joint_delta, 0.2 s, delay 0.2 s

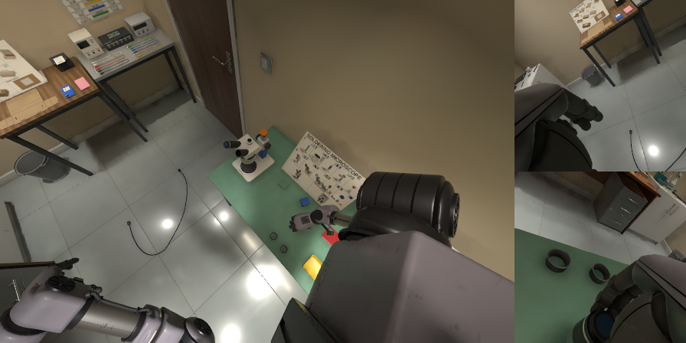R joints -44 15 91 70 -31 -89, 68 -271 66, 0 0 -100, 71 71 0, 29, tips 14 26 124, 23 70 125, 5 70 125, -12 65 122, -32 66 110. L joints 26 -2 108 -2 -96 -1, 565 262 487, 0 0 -100, -100 0 0, 96, tips 15 12 123, 26 -105 124, 5 -106 125, -16 -106 122, -40 -102 103. Torso joints 747. Base. Head -57 66. Camera 192 -50 1057, 22 -35 -91, -84 -54 0

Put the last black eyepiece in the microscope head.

R535511613329374655485t502513497i499490498m500495499r500499500l500499500 B500500500
